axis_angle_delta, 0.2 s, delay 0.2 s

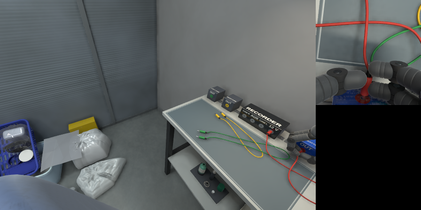R 737 -144 30, 0 24 -97, 13 96 24, 1, tips 0 -14 158, 15 9 160, -15 10 160. Base. Camera 119 55 523, 58 55 -61, 69 -73 -1

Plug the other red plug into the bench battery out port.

position: 0.5 -0.1 0.0; rotation: 0.04 -1.00 -0.08 0.4; gripper: 0.0; thumb: 0.0 2.1 -1.4; index: 0.0 -1.7 -1.1; middle: 0.0 -1.8 -1.1
base: 0.0 0.0 0.0
